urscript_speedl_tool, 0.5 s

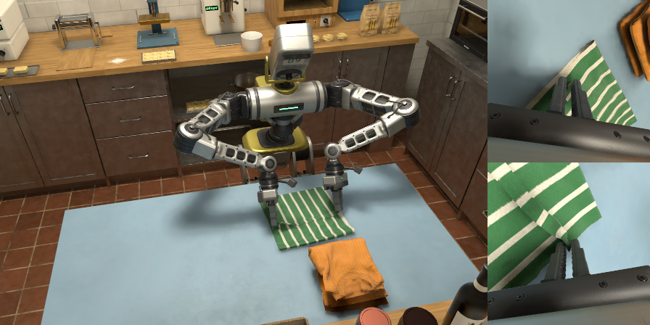R 80 1077 1026, 11 81 -57, -11 -56 -82, 10. L 320 1077 1093, 11 82 -57, -58 -42 -70, 10. Base. Camera 1932, -2 62 79, 100 2 0

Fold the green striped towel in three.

speedl(in_tool([0.000, -0.005, -0.003, 0.00, 0.00, 0.00]), a=5) # right
rq_move(207) # right
speedl(in_tool([-0.002, -0.003, -0.003, 0.00, 0.00, 0.00]), a=5) # left
rq_move(206) # left
set_base([0.000, 0.000, 0.000])
